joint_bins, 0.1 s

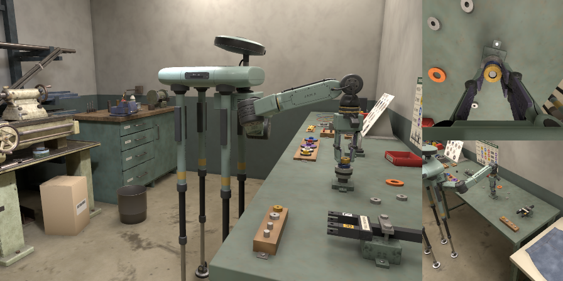R joints 88 107 -75 85 107 -106 -102, 613 -367 971, 0 0 -100, -97 -23 0, 34. Torso joints 573. Base. Camera 561 -1507 1241, -36 91 -20, 93 36 0

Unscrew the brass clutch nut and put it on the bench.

127 126 130 128 126 126 84 51 127 128 128 128
